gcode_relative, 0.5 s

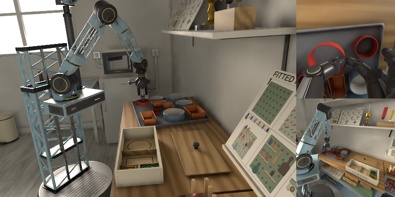R 313 498 83, -7 11 -99, -55 82 13, 0, tips 0 -12 175, 30 95 176, 0 8 177, -30 95 176. Camera 1256 -890 604, -52 80 -30, 85 52 -6

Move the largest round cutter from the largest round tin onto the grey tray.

G91 G1 X1.0 Y-0.2 Z-29.7 A-1.0 B-0.2 C-2.5 S0.0
